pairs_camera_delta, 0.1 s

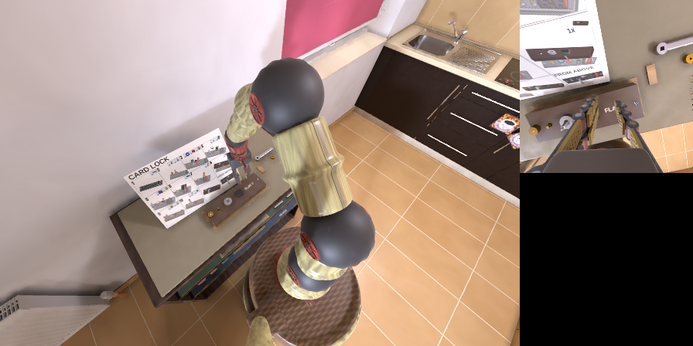R -84 18 924, 0 55 84, 88 -40 27, 34. Base. Camera 905, 0 -54 -84

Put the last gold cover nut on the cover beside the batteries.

position x=+5 y=-5 z=+4 rotation rx=+0.6 ry=-1.3 rz=-2.4
